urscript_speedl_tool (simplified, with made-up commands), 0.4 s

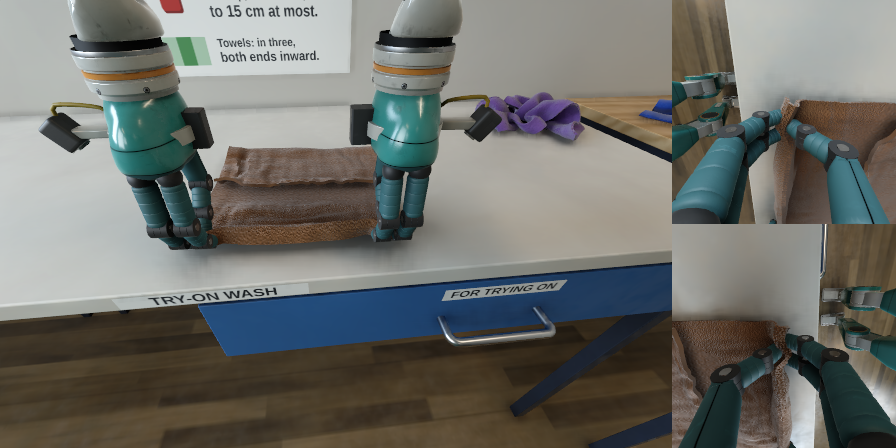R 59 202 236, 1 100 -1, 8 -2 -100, 0, tips 0 -9 145, 12 5 147, -12 5 147. L -153 202 226, -1 100 0, -7 0 100, 0, tips 0 10 146, 12 -6 147, -12 -7 148. Base. Head -6 40. Camera 1052, 0 64 76, 100 0 0

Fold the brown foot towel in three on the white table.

right: speedl(in_tool([-0.002, 0.063, -0.013, -0.20, 0.00, 0.00]), a=5)
right: rq_move(255)
right: set_thumb([0.000, 0.000, 0.000])
right: set_index([0.000, 0.000, 0.000])
right: set_middle([0.000, 0.000, 0.000])
left: speedl(in_tool([-0.001, -0.063, -0.014, 0.21, -0.01, 0.01]), a=5)
left: rq_move(255)
left: set_thumb([0.000, 0.000, 0.000])
left: set_index([0.000, 0.000, 0.000])
left: set_middle([0.000, 0.000, 0.000])
set_base([0.000, 0.000, 0.000])
set_head([0.00, 0.00])
